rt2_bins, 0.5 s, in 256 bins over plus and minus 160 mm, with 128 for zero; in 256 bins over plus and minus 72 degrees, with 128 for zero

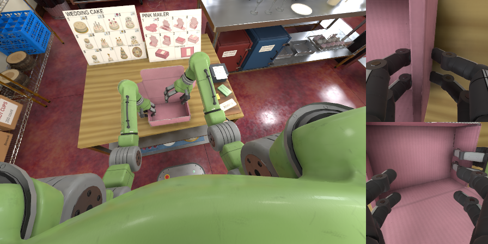R 527 -28 918, -1 44 -90, 0 90 44, 78, tips 18 -47 147, 18 47 147, -18 47 147, -18 -47 147. L 527 134 800, -1 -18 -98, -1 98 -18, 4, tips 18 11 143, 18 -9 142, -18 -10 142, -18 10 142. Base. Camera 126 15 1516, 39 -10 -92, -19 -98 2

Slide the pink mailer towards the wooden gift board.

0 122 122 131 129 127 128 95 128 128 128 128 128 128 128 128 128 128 128 128 123 122 132 129 127 128 255 129 127 127 128 128 128 128 128 128 128 127 127 143 70 130
